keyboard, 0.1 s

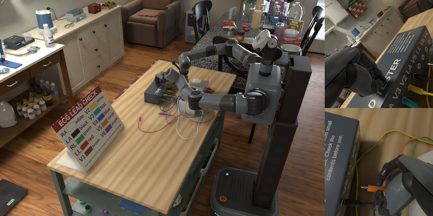R 104 1092 1832, -48 83 -27, 55 53 65, 0, tips 17 34 108, 25 55 109, 6 45 63, -14 43 56. L -11 1030 1777, -16 96 25, 51 29 -81, 0, tips 14 -48 121, 24 -51 125, 6 -53 125, -13 -51 121. Base. Camera 1129, 0 57 82, 100 0 0

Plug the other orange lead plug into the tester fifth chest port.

R> a4 f3 w1
